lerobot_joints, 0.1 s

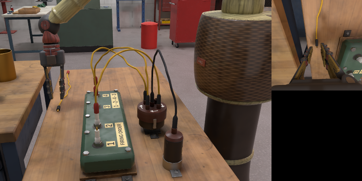R joints 15 69 29 30 13 53 -103, 791 -147 73, 2 17 -98, -99 17 1, 31. Torso joints 462. Base. Camera 803 908 512, -30 -87 -39, -95 32 0
{"j1.pos": 14.7, "j2.pos": 69.3, "j3.pos": 29.1, "j4.pos": 30.5, "j5.pos": 12.7, "j6.pos": 52.8, "j7.pos": -103.0, "grip.pos": 23, "t1.pos": 462.0, "forward.pos": 0.0, "left.pos": 0.0, "turn_left.pos": 0.0}

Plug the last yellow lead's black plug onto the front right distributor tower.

{"j1.pos": 15.3, "j2.pos": 73.4, "j3.pos": 27.5, "j4.pos": 28.3, "j5.pos": 12.8, "j6.pos": 52.3, "j7.pos": -103.2, "grip.pos": 23, "t1.pos": 462.0, "forward.pos": 0.1, "left.pos": 0.0, "turn_left.pos": 0.0}
